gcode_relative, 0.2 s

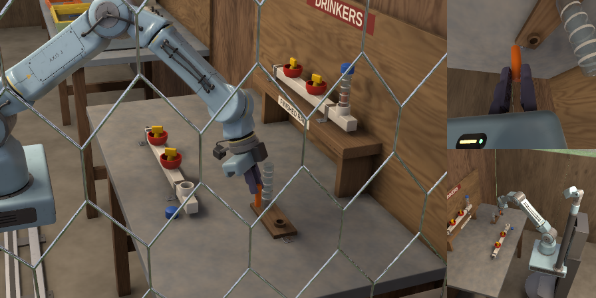R 622 -339 117, 25 -29 -92, 77 64 0, 14. Base. Camera 151 -1421 787, 30 84 -44, 94 -33 1

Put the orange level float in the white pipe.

G91 G1 X-33.6 Y41.2 Z9.9 A0.1 B0.0 C-4.4 S10.2
